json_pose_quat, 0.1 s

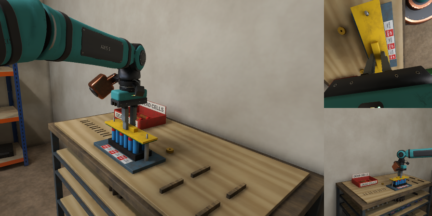R 541 -70 113, 0 0 -100, -79 62 0, 17. Base. Camera -169 -297 377, 95 16 -26, 18 -98 5
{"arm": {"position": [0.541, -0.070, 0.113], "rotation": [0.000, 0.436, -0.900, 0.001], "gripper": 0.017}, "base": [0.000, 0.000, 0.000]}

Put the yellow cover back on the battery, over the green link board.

{"arm": {"position": [0.542, -0.071, 0.113], "gripper": 0.036}}
